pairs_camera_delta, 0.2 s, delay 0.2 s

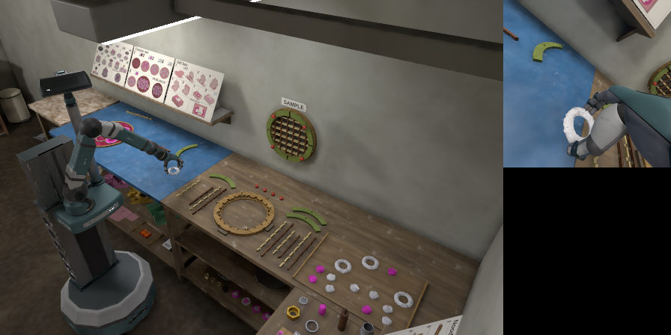R -468 12 2186, 1 81 59, 77 -38 52, 66, tips 15 5 124, 24 86 125, 6 87 125. Base. Camera 1393, -1 -81 -59

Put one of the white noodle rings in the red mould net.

position x=+0 y=+0 z=+0 rotation rx=+0.1 ry=-0.1 rz=+0.0 grip=-15 thumb thumb_x=+0 thumb_y=+11 thumb_z=+0 index index_x=+0 index_y=-7 index_z=+0 middle middle_x=+0 middle_y=-5 middle_z=-1 | base forward=-34 left=+0 turn_left=+0.0
